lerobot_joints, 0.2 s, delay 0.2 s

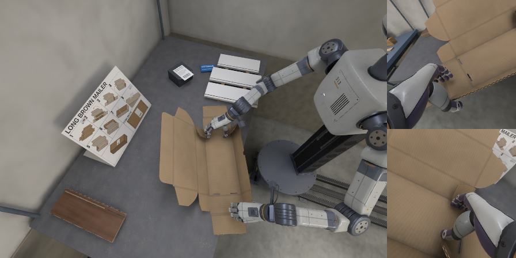R joints 38 13 -44 94 15 -76 54, 611 -13 19, 4 26 -96, 100 -5 3, 73, tips 16 5 125, 21 91 125, 5 95 125, -12 95 121, -28 94 107. L joints 15 41 0 101 53 -75 11, 553 352 36, -1 -26 -97, -100 4 0, 70, tips 15 -4 124, 21 -89 125, 4 -89 125, -12 -90 122, -28 -92 108. Torso joints 651. Base. Camera 779 490 982, -4 -50 -86, -100 9 0
{"right_j1.pos": 37.8, "right_j2.pos": 13.0, "right_j3.pos": -43.6, "right_j4.pos": 93.6, "right_j5.pos": 15.5, "right_j6.pos": -76.3, "right_j7.pos": 54.0, "right_grip.pos": 76, "right_thumb_x.pos": 15.7, "right_thumb_y.pos": 5.4, "right_thumb_z.pos": 124.7, "right_index_x.pos": 21.0, "right_index_y.pos": 91.4, "right_index_z.pos": 125.3, "right_middle_x.pos": 4.5, "right_middle_y.pos": 94.5, "right_middle_z.pos": 124.5, "right_ring_x.pos": -12.3, "right_ring_y.pos": 95.3, "right_ring_z.pos": 120.6, "right_little_x.pos": -27.5, "right_little_y.pos": 94.0, "right_little_z.pos": 107.4, "left_j1.pos": 14.9, "left_j2.pos": 41.2, "left_j3.pos": -0.1, "left_j4.pos": 100.9, "left_j5.pos": 52.9, "left_j6.pos": -74.6, "left_j7.pos": 11.0, "left_grip.pos": 72, "left_thumb_x.pos": 15.1, "left_thumb_y.pos": -4.3, "left_thumb_z.pos": 124.4, "left_index_x.pos": 20.8, "left_index_y.pos": -88.8, "left_index_z.pos": 125.0, "left_middle_x.pos": 3.8, "left_middle_y.pos": -88.9, "left_middle_z.pos": 125.2, "left_ring_x.pos": -12.4, "left_ring_y.pos": -90.0, "left_ring_z.pos": 121.6, "left_little_x.pos": -28.0, "left_little_y.pos": -91.7, "left_little_z.pos": 108.3, "t1.pos": 650.7, "forward.pos": 0.0, "left.pos": 0.0, "turn_left.pos": 0.0}

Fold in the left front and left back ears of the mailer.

{"right_j1.pos": 37.4, "right_j2.pos": 12.8, "right_j3.pos": -43.6, "right_j4.pos": 92.2, "right_j5.pos": 16.6, "right_j6.pos": -76.1, "right_j7.pos": 53.8, "right_grip.pos": 77, "right_thumb_x.pos": 15.3, "right_thumb_y.pos": 2.4, "right_thumb_z.pos": 124.5, "right_index_x.pos": 21.0, "right_index_y.pos": 91.6, "right_index_z.pos": 125.3, "right_middle_x.pos": 3.6, "right_middle_y.pos": 91.3, "right_middle_z.pos": 124.7, "right_ring_x.pos": -12.7, "right_ring_y.pos": 93.3, "right_ring_z.pos": 121.2, "right_little_x.pos": -28.1, "right_little_y.pos": 93.6, "right_little_z.pos": 107.1, "left_j1.pos": 26.9, "left_j2.pos": 36.4, "left_j3.pos": -7.7, "left_j4.pos": 89.8, "left_j5.pos": 49.2, "left_j6.pos": -74.0, "left_j7.pos": 9.7, "left_grip.pos": 72, "left_thumb_x.pos": 15.4, "left_thumb_y.pos": -4.4, "left_thumb_z.pos": 124.7, "left_index_x.pos": 20.9, "left_index_y.pos": -89.0, "left_index_z.pos": 125.0, "left_middle_x.pos": 3.8, "left_middle_y.pos": -89.1, "left_middle_z.pos": 125.2, "left_ring_x.pos": -12.4, "left_ring_y.pos": -90.1, "left_ring_z.pos": 121.6, "left_little_x.pos": -27.8, "left_little_y.pos": -92.2, "left_little_z.pos": 108.2, "t1.pos": 650.0, "forward.pos": 0.0, "left.pos": 0.0, "turn_left.pos": 0.0}
